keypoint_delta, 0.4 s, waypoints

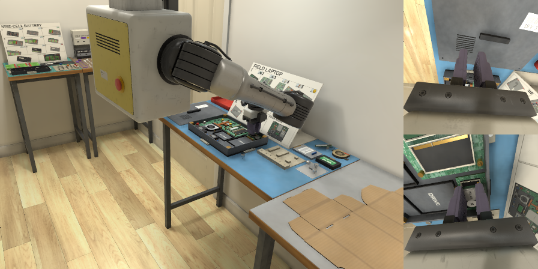R 245 575 1241, 0 100 0, 83 0 55, 18. L -78 499 1506, 0 100 0, 83 0 55, 15. Base. Camera 624, 1 44 90, 100 -3 0

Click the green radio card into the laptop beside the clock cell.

R501504501504501501496501495 L500500501 B500500500
